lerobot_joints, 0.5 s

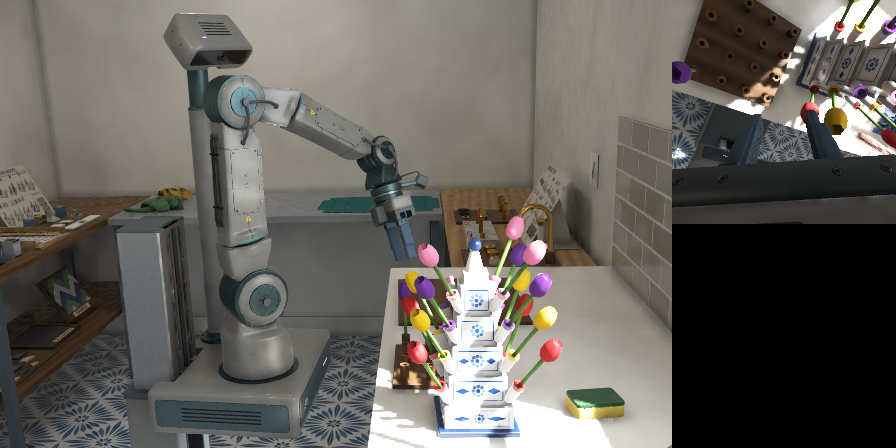R joints -39 -7 3 126 -24 60 20, 353 163 1196, 28 -22 -93, 52 -79 34, 44. Torso joints 609. Base. Camera 477 -1297 1608, -18 96 -23, 98 17 -4
{"j1.pos": -39.5, "j2.pos": -7.3, "j3.pos": 2.9, "j4.pos": 126.2, "j5.pos": -23.5, "j6.pos": 60.0, "j7.pos": 19.7, "grip.pos": 40, "t1.pos": 608.8, "forward.pos": 0.0, "left.pos": 0.0, "turn_left.pos": 0.0}

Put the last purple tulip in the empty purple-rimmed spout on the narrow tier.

{"j1.pos": -40.9, "j2.pos": 5.8, "j3.pos": 4.4, "j4.pos": 117.4, "j5.pos": -3.5, "j6.pos": 56.6, "j7.pos": 12.8, "grip.pos": 40, "t1.pos": 608.8, "forward.pos": 0.0, "left.pos": 0.0, "turn_left.pos": 0.0}
